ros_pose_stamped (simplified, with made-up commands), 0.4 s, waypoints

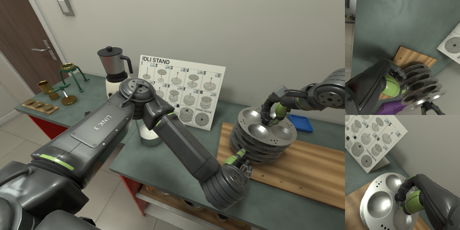R 551 -166 184, 1 0 -100, 95 30 1, 21, tips 14 28 124, 24 64 125, 6 64 125, -9 40 58, -21 40 53. L 423 -99 115, 91 -42 -4, 4 -1 100, 13, tips 15 -33 124, 21 -61 125, 4 -61 125, -13 -61 121, -28 -63 110. Base. Camera 101 26 541, 68 25 -68, 34 -94 0
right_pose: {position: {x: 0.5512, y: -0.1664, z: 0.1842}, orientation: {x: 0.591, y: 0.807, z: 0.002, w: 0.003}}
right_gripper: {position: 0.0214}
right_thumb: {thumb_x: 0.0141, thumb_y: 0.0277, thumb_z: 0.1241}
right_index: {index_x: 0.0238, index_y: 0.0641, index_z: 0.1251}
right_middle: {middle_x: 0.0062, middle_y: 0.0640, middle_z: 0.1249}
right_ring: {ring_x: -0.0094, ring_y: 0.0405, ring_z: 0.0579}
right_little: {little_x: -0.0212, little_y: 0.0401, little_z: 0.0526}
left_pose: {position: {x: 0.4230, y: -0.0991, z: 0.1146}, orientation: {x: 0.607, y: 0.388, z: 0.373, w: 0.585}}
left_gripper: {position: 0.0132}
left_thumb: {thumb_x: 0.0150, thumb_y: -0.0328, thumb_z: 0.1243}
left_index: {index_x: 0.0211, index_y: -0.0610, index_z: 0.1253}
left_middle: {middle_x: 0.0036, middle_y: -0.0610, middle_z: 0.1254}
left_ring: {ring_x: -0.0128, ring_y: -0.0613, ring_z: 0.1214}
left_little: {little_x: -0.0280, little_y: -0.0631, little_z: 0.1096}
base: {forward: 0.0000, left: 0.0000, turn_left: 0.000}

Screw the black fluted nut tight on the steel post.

right_pose: {position: {x: 0.5512, y: -0.1668, z: 0.1833}, orientation: {x: 0.872, y: 0.489, z: 0.000, w: 0.000}}
right_gripper: {position: 0.0070}
right_thumb: {thumb_x: 0.0173, thumb_y: 0.0501, thumb_z: 0.1168}
right_index: {index_x: 0.0221, index_y: 0.0537, index_z: 0.1219}
right_middle: {middle_x: 0.0059, middle_y: 0.0543, middle_z: 0.1213}
right_ring: {ring_x: -0.0099, ring_y: 0.0411, ring_z: 0.0567}
right_little: {little_x: -0.0212, little_y: 0.0410, little_z: 0.0516}
left_pose: {position: {x: 0.4229, y: -0.0991, z: 0.1146}, orientation: {x: 0.607, y: 0.388, z: 0.373, w: 0.585}}
left_gripper: {position: 0.0130}
left_thumb: {thumb_x: 0.0149, thumb_y: -0.0330, thumb_z: 0.1243}
left_index: {index_x: 0.0211, index_y: -0.0611, index_z: 0.1253}
left_ring: {ring_x: -0.0128, ring_y: -0.0614, ring_z: 0.1214}
left_little: {little_x: -0.0279, little_y: -0.0632, little_z: 0.1095}
base: {forward: 0.0001, left: 0.0000, turn_left: 0.000}
